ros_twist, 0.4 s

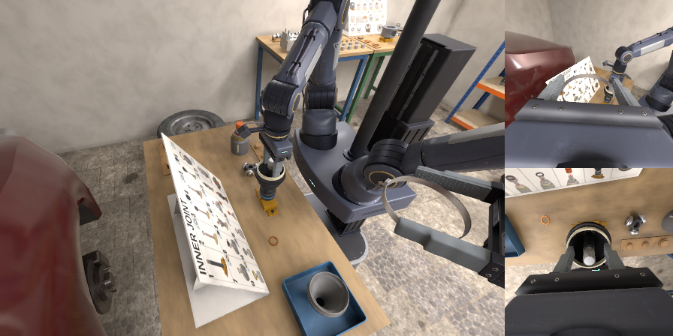R 368 93 171, 0 0 -100, 8 -100 0, 57. L 328 435 438, 59 -79 -17, -80 -60 0, 92. Base. Camera 574 539 656, -22 -67 -71, -96 28 4

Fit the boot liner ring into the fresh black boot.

right_twist: {linear: {x: 0.000, y: 0.001, z: -0.022}, angular: {x: 0.00, y: 0.00, z: 0.00}}
right_gripper: {position: 0.064}
left_twist: {linear: {x: 0.000, y: 0.000, z: 0.000}, angular: {x: 0.00, y: 0.00, z: 0.00}}
left_gripper: {position: 0.080}
cmd_vel: {linear: {x: 0.000, y: 0.000}, angular: {z: 0.000}}
